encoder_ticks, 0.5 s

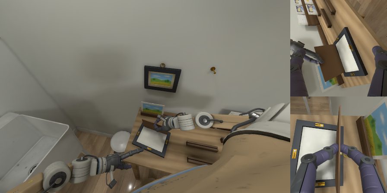R joints -4 58 -35 119 -14 -40 129, 366 -296 141, 62 22 -75, 56 -80 23, 0, tips 0 -6 145, 0 7 146. L joints 49 17 -96 84 -24 9 43, 256 -90 147, -18 -85 -49, 1 50 -87, 126, tips 0 75 146, 0 -74 147. Torso joints 686. Base. Head -31 43. Camera 85 -45 740, 62 -38 -69, -52 -85 0
2002,2705,1645,3404,1890,1597,3518,0,0,-6,145,0,7,146,2603,2241,961,3002,1775,2155,2538,126,0,75,146,0,-74,147,686,0,0,2048,1690,2542

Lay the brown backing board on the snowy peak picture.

2013,2693,1644,3384,1886,1607,3512,0,0,13,134,0,-22,128,2603,2241,961,3002,1775,2155,2538,126,0,75,146,0,-74,147,686,0,0,2048,1691,2543
